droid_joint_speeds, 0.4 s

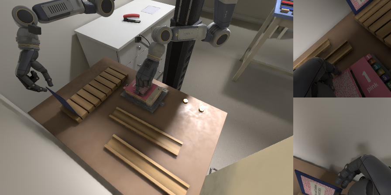R joints 5 55 1 36 29 -61 -10, 707 -148 167, -9 40 -91, 99 11 -5, 13, tips 15 32 125, 24 60 126, 6 61 126, -10 40 66, -21 40 59. L joints -17 -9 -13 104 -25 -67 39, 392 83 72, -1 1 -100, -99 -10 1, 57, tips 14 2 125, 15 -97 126, 6 -44 68, -10 -41 61, -22 -40 55. Torso joints 753. Base. Camera 742 383 571, -48 -38 -79, -63 77 1

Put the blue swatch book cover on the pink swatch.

[-0.03, -0.05, 0.01, -0.03, 0.01, 0.10, -0.04, 1.00, 0.000, 0.016, -0.001, 0.001, -0.013, 0.000, 0.000, -0.018, -0.001, 0.000, 0.000, 0.000, 0.000, 0.000, 0.000, 0.00, 0.00, -0.01, -0.04, -0.02, 0.02, 0.04, 0.40, 0.000, 0.010, -0.001, 0.000, -0.009, -0.002, 0.000, 0.000, 0.000, 0.000, 0.000, 0.000, 0.000, 0.000, 0.000, 0.000, 0.000, 0.000, 0.000]
